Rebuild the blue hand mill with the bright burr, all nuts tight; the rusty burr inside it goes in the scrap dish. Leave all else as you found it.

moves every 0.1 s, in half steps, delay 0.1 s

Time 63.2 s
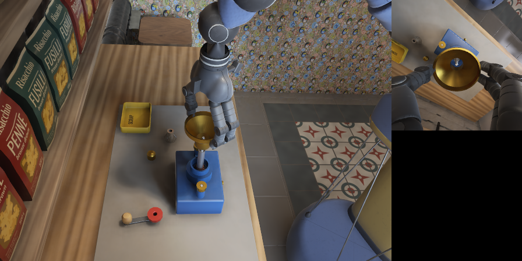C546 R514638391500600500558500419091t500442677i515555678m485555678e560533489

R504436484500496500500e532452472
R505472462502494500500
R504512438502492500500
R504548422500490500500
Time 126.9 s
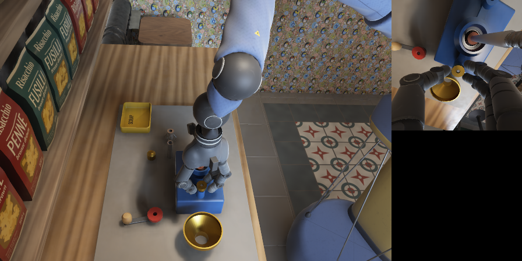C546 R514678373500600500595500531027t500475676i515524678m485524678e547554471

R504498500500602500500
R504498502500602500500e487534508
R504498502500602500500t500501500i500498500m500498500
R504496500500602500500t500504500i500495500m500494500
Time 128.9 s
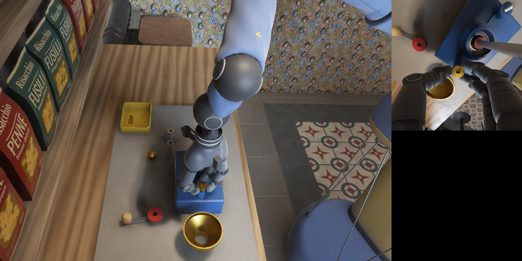C546 R515678373500600500576500565015t500480676i515519678m485517678e549551469

R502496500500544500500t500498500i500502500m500502500
R502496500500586502500t500497499i500503499m500502499
R502498500500602500500m500502499e482538516
R502498502500604500500t500498500
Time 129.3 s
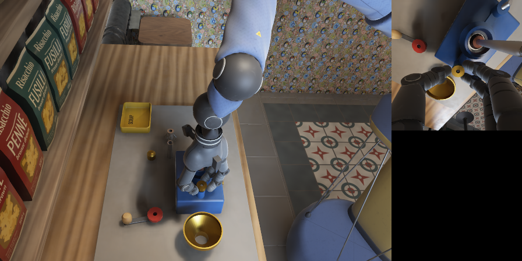C546 R515677373500600500588500547021t500477676i515522678m485520678e548552470

R502498500500602500500t500500501i500501500
R504498500500602500500m500501500e487534510
R502498502500602500500t500499501i500502501m500503501
R504496500500602500500t500501501i500499501m500499501
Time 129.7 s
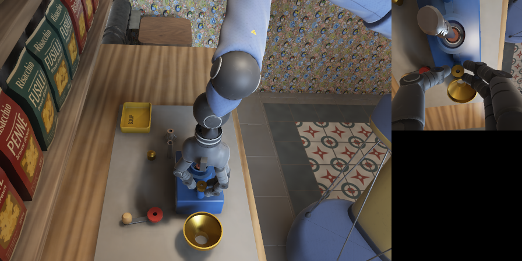C546 R514677374500600500594500467023t500476676i515523677m485522677e545560474

R504498500500602500500t500504501i500496501m500497501e487532506
R504498500500600500500t500504500m500496500
R504498500500572500500t500507497i500495498m500495498
R504498500500532500500t500514494i500491496m500490496
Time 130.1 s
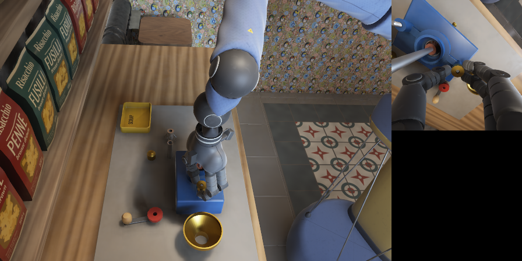C546 R515678374500600500549500413020t500478677i515520678m485520678e543566475

R502496498500478500500t500515494i500490496m500490496
R502496496500432500500t500513495e507480489
R502496496500406500500t500516493i500488495m500488495
R502494496500398500500t500519492i500486495m500486495
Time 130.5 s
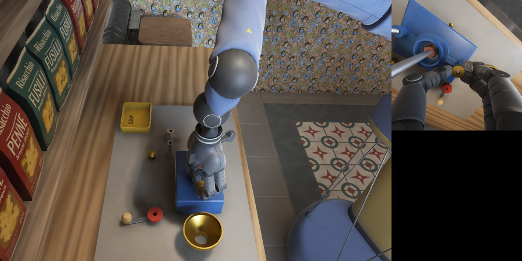C546 R515678374500600500568500427016t500480676i515519677m485518677e544562474

R502496496500398500500t500523489i500483493m500484493e510474487
R502494496500398502500t500524489m500483493
R502494496500398502500i500482493m500482493
R502494496500398502500t500525489
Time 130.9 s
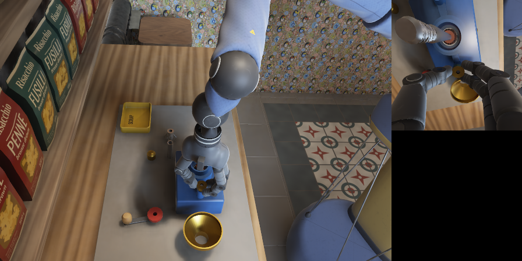C546 R514678374500600500599500483015t500480676i515519677m485518677e546558473

R503494494500398502500e512472481
R504494497500398502500
R504494497502410500500t500515494i500488496m500488496
R504496497500446500500t500504498i500497499m500497499
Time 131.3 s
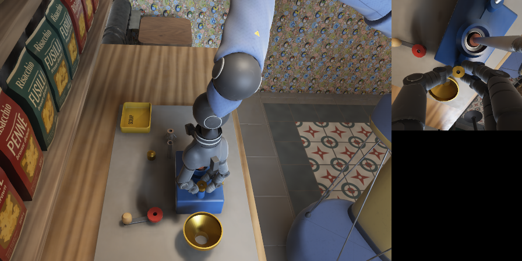C546 R514678373500600500580500561015t500481676i515519677m485518677e549550469

R502496498500494500500t500499500i500501500m500501500
R502496500500550502500t500498500i500502500m500502500e491518505
R502496500500588500500t500497500i500503500m500503500
R502498502500602500500e484536514
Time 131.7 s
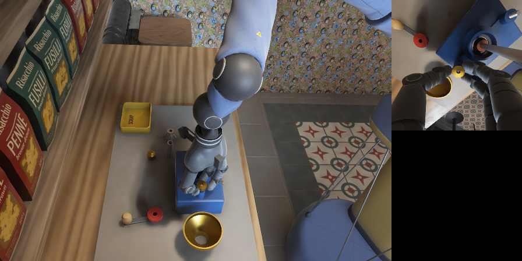C546 R515677373500600500584500554020t500478676i515522678m485521678e548553470

R502498502500604500500
R502498500500602500500t500499500m500501500e485534510
R502498500500602500500t500498500i500501500m500502500
R504496502500602500500
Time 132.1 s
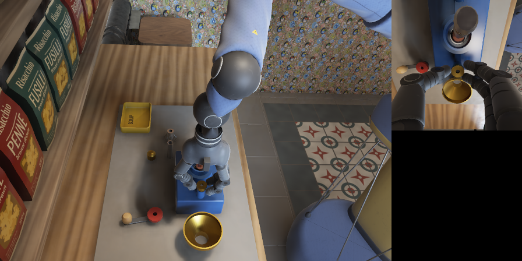C546 R514677373500600500600500492024t500476676i515523678m485522678e546558472

R506498501500602500500t500502500i500497500m500498500e489532509
R504498500500602500500t500504500i500496500m500496500
R504498500500600500500i500496500
R504498500500568500500t500501500i500499500m500499500
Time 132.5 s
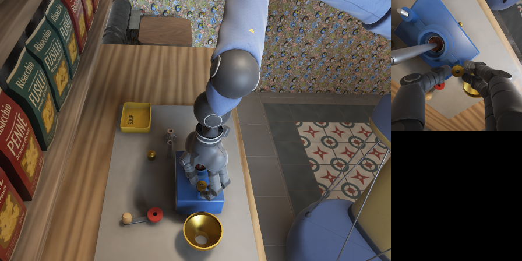C546 R515677374500600500561500421021t500477676i515521678m485521678e543565475

Rt500513495i500491497m500491497
R502496498500472500500t500527487i500480492m500481492e503490492
R502496496500428500500t500529485i500477490m500478490
R502496496500404500500t500527487i500479491m500480492
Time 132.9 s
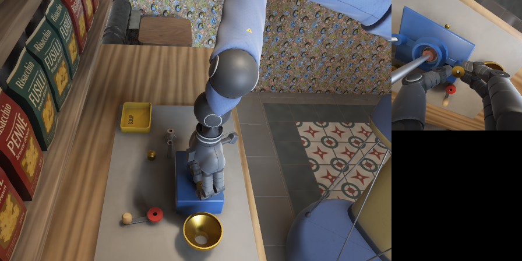C546 R515678374500600500550500413016t500480675i515519677m485518677e543565475

R502494496500398500500i500479491e510474487
R502494496500396500500t500530485i500476490m500478491
R503494494500396502500t500531484i500475489
R502494496500398502500t500530485i500476490m500479491e510474483
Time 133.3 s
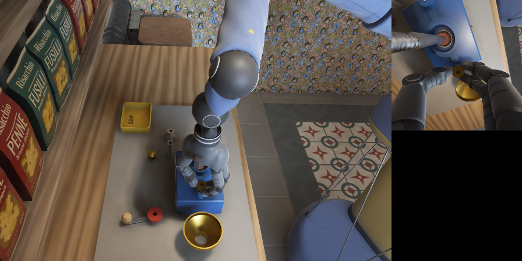C546 R514678374501600500594499467014t500481675i515518677m485517676e545560473

R504494497500398502500t500529485m500480491
R504494497500398502500t500528486i500478490m500481492
R504496497500398500500t500527487m500482492e514470482
R504496497500414500500t500517493i500486495m500489496
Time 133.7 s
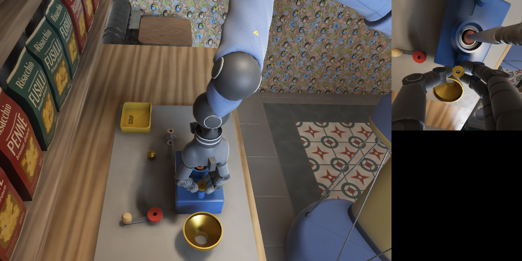C546 R514678373500600500588500548014t500481675i515518677m485516676e548552470

R502494498500452502500t500503499i500498499m500498499
R502496498500484502500t500499500i500501500m500501500
Rt500498500i500502500m500502500
Rt500497500i500502500m500502500
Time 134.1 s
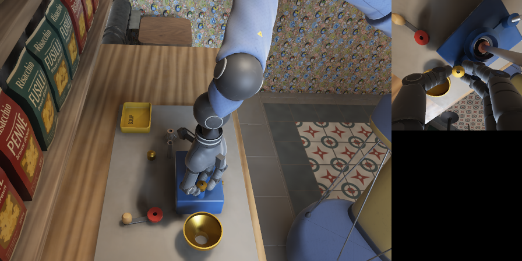C546 R515677373500600500569500572017t500479676i515520677m485518677e550549469

hold
hold
R502496500500542500500t500500499
R502498502500582500500m500500499
R502498502500600500500t500501500i500500499e482538512
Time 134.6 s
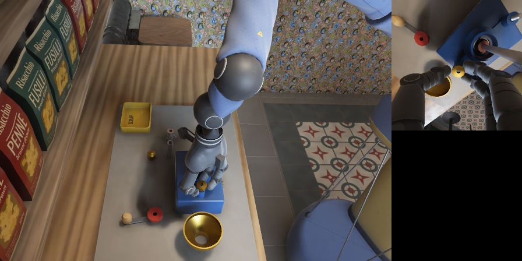C546 R515677373500600500576500565022t500477675i515523678m485520677e549550469

R502498500500602500500
R502496500500602500500e485534508
R502498502500602500500
R502498500500602500500e487532508
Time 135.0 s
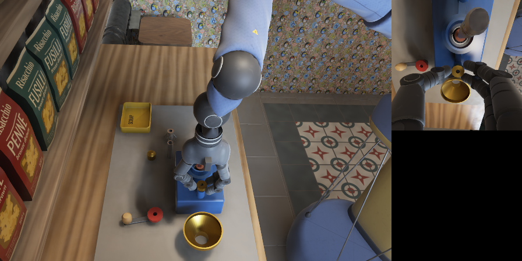C546 R514677374500600500599500488022t500477675i515522677m485521676e545559473

R504498500500602500500t500498501i500502501m500503502
R504498500500602500500i500498501m500499502
R506498501500602500500t500498501e489532507
R504498500500580498500i500496501m500497501
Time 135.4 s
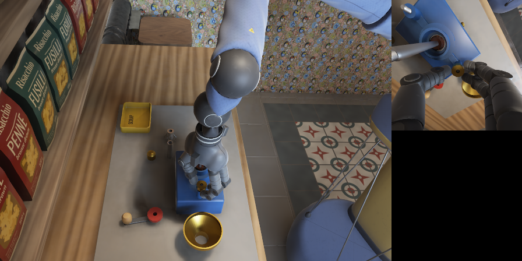C546 R514677374500600500572500430024t500476676i515523677m485522678e543564475

R504496500500540500500t500507498i500496499m500495498
R502496498500488500500t500524490i500484493m500482492
R502498498500440500500t500537480i500473487m500471486e505486493
R500496496500410500500t500535480i500473487m500472486
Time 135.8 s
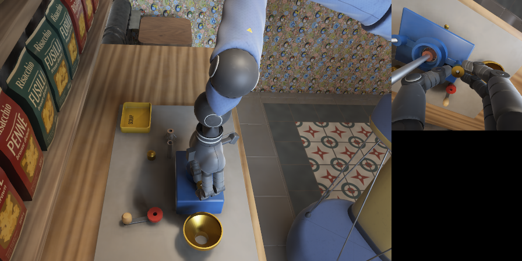C546 R515677374500600500547500412016t500479675i515519677m485518677e543566475

R500494496500398502500t500534481m500472487
R502494496500396502500e510474487
R502494496500398500500t500534481i500473488
R503494494502398500500
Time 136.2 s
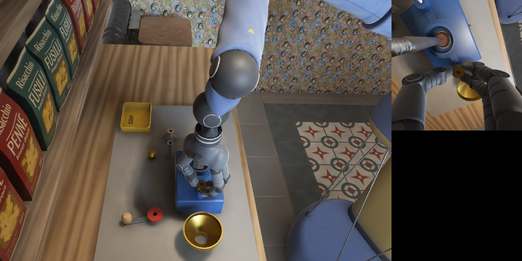C546 R514678374500600500596500471014t500481675i515518676m485517677e545559473

R503494494500398502500e512470483
R504494497500398502500
R504494497500398502500
R504494497500404500500t500526488i500480492m500478491
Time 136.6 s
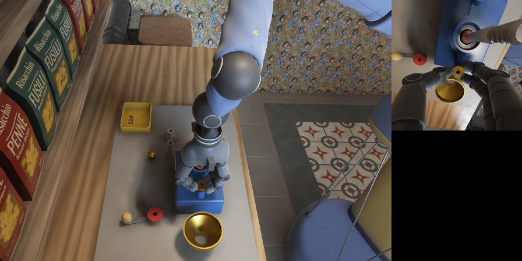C546 R514678373500600500594500534014t500481675i515518676m485517677e548554471

R504494497500438502500t500509497i500493498m500492498
R504496499500484502500t500499500i500501500m500501500
R502496498500538500500t500498500i500502500m500502500e494512501
R500496500500578500500t500498499i500502499m500502499
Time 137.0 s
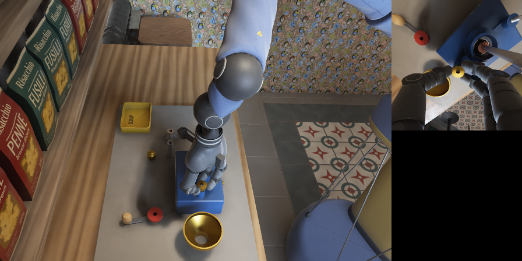C546 R515677373500600500572500569018t500479675i515520677m485519678e549551469

R500496500500598500500
R502496502500602500500e484536514
R504496500500600500500
R504496500500600500500t500499502i500503501m500498501
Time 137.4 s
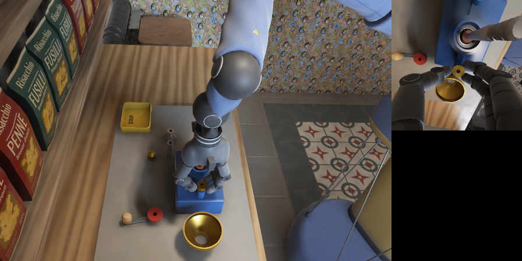C546 R514677374500600500600500507021t500477674i515522676m485521677e546557472

R502496502500600500500t500495502e487534510
R504498502500594500500m500497501
R504496500500560500500t500514495i500489497m500490496
R502498498500518500500t500531486i500476491m500478490
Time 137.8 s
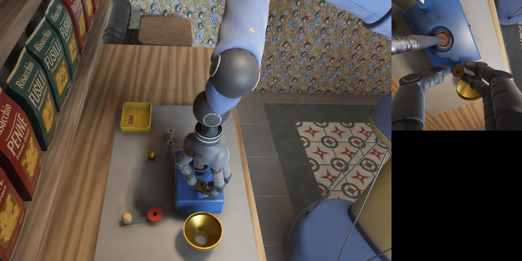C546 R515677374500600500582500443025t500474676i515524677m485519678e544562475

R502498498500464500500t500540478i500468486m500470485e503492492
R502496496500422500500t500534481i500474489m500472486
R502496496500402502500t500535481i500474489m500471486
R503494494500398502500t500536479i500473488m500469485e512470483
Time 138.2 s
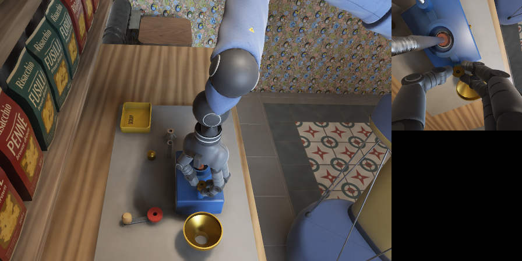C546 R514677374500600500596500472014t500481674i515517676m485517677e545559474

R502496496502398502500
R504496497502400502500
R504496497500400500500e512474483
R504496497500406500500
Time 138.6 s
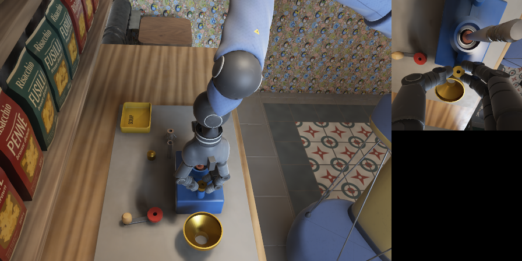C546 R514677373500600500590500543014t500481674i515518676m485517677e548552470

R504492499500440500500
R504490499500476500500
hold
R502494498t500531484i500476489m500471486
